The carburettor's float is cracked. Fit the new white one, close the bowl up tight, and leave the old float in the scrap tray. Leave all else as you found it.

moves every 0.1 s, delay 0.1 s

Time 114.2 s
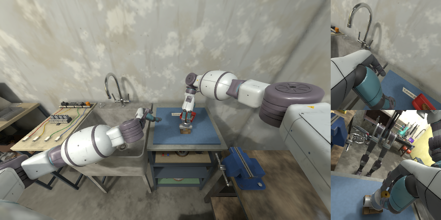C539 R535629383501600500454500411016t521539653i534575654m508576654e588550314 L479618376562557554566499425045t521487653i521397655m509445592e359608285

hold
hold
hold
hold
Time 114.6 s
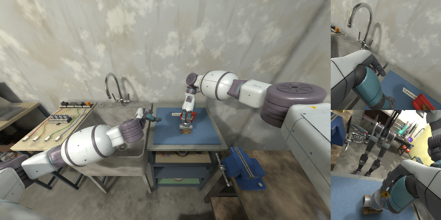C539 R535629383500600500454500411016t521539653i534575654m508576654e589550313 L479618376562557554566499425045t521487653i521397655m509445592e359608285

R500498500
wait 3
Rt501508498i499496499m500496499
R500497500500498500500t499500500i500499500m500499500
R500497500500493500500t500499500i500501500m500501500
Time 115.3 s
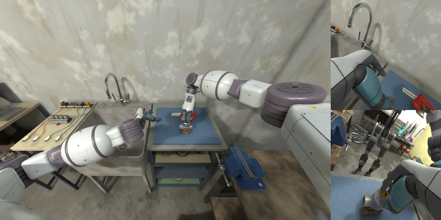C539 R535629383500600500454500411017t521539653i534576655m508577655e589550313 L479618376562557554566499425045t521487653i521397655m509445592e359608285

R499498499500486500500
R499500499500471500500t500500499i500501499m500501499
R499501500501456500500t500499500i500501500m500501500
R498501500501449499500t500496500i500504500m500504500
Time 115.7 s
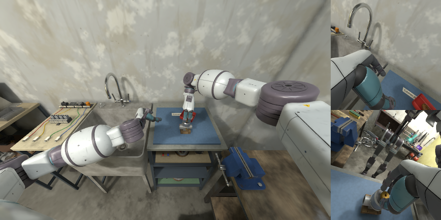C539 R535629383499600500486500401020t521537653i534577654m508578654e581549316 L479618376562557554566499425045t521487653i521397655m509445592e359608285

R498500500501448499500t500496500m500505500e480483506
R499500500501448499500t500497500i500504500m500503500
R500499499501448499500t500499500
R500501499501448499500
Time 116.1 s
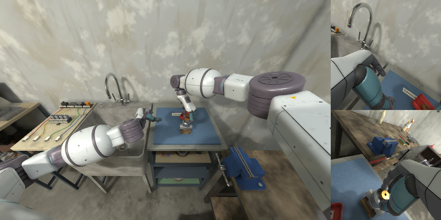C539 R534629384499600501560501420029t521533653i534581654m508583654e577542317 L479618376562557554566499425045t521487653i521397655m509445592e359608285

R500500500501448499500m501500500
R500500500501449499500e516472493
R500500500501449500500
R500499499501448500500
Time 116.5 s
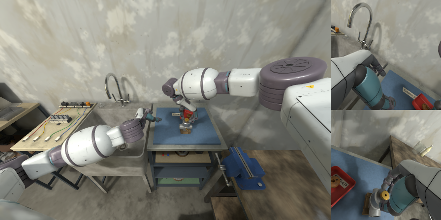C539 R534629383500600500597500475029t521533653i534582655m509583654e581534316 L479618376562557554566499425045t521487653i521397655m509445592e359608285

R500499499501448500500
R501500499501448501500e535478481
R501500499501449501500
R501499498501449501500
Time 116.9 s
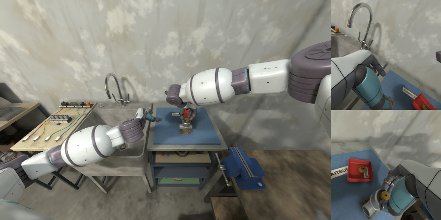C539 R534629384501600499581500559029t521533653i534582655m509583654e597522308 L479618377562557554566499425045t521487653i521397655m509445592e359608285

R501501497501448502500
R501500499501448502500e542493473
R501500499501449502500
R501500499500454502500
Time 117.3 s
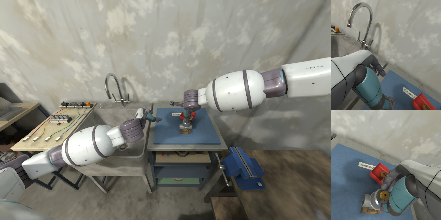C539 R534629383502600500525500597029t521533653i534582655m509583654e610519300 L479618377562557554566499425045t521487653i521397655m509445592e359608285

R500499499500460502500e516489485
R500500500500467502500
R500499501501482502500
R500499501500495502500
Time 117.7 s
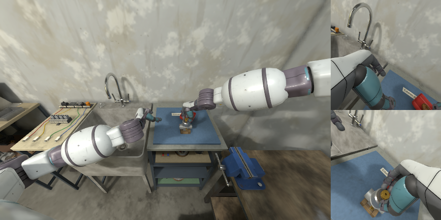C539 R534629382502600500465500594029t521533653i534582655m509583654e616514293 L479618376562557554566499425045t521487653i521397655m509445592e359608285

hold
hold
Rt500502500i500498500m500498500
R500501500500501500500t500504500i500495500m500495500e504507499
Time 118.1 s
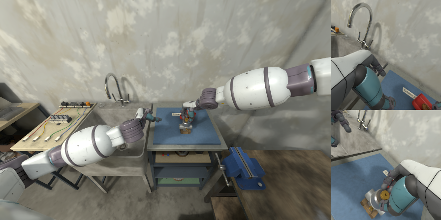C539 R534629382500600500461500592029t521533653i534582655m509583654e617514293 L479618376562557554566499425045t521487653i521397655m509445592e359608285

R500501500500502500500t500504500e507512498
Rt500504500i500495500m500495500e507512498
R501500500500501500500t500503500i500495500m500501500e507511498
R500500500500502500500t500499500i500499500m500499500e507512498
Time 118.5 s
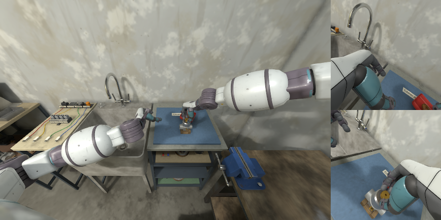C539 R534629382500600500462500593020t521537653i534577655m509578655e620519292 L479618377562557554566499425045t521487653i521397655m509445592e359609285

R500500500500504500500t501505499i499498499m500496499e507513498
R500500500500508500500t501511497i499495498m499493497e507517498
R500501500500522500500e507529500
R501500500500536500500i499494499m499494498
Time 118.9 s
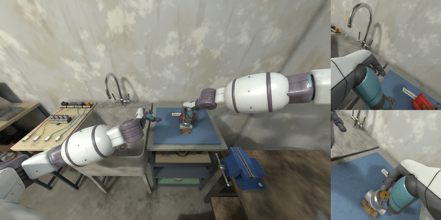C539 R534629383500600500473500596018t521538653i534576654m509577654e623527292 L479618377562557554566499425045t521487653i521397655m509445592e359608285

R500501500500545500500t501510497i499494498m500494498
R498501501500549499500t501512497i499493498m500493498
R498501501500552499500t502514496m500492497
R499501501499553498500i498493498
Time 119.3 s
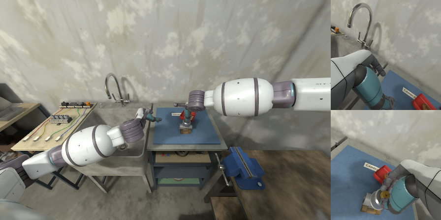C539 R534630383498600500531500595017t521539652i534575654m509577654e616533298 L479618377562557554566499425045t521487653i521397655m509445592e359609285

R499501501499552498500t502515496e453506530
R499501501499552498500e451503527
R499501501498552498500
R499500500498552499500
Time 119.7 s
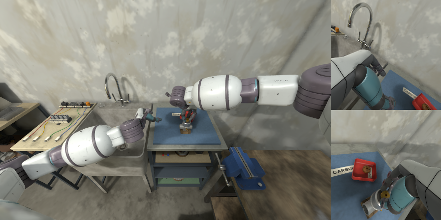C539 R534629384499600501593501536017t521539653i534575654m509576654e595538311 L479618377562557554566499425045t521487653i521397655m509445592e359608285

R499501499499553499500e462514516
R500501499498553499500e461500514
R500501500498552499500e465499512
R500500501499552499500e474505508
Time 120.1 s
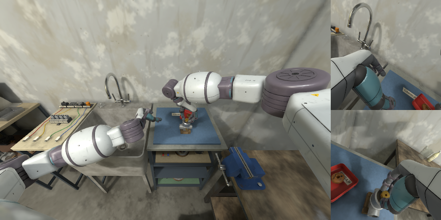C539 R534629383499600501595501468017t521539653i533575654m509576654e583541316 L479618377562557554566499425045t521487653i521397655m509445592e359608285

R500500501499552500500
R501500501499552500500
R501501500499552500500
R501500500499551501500e513514496
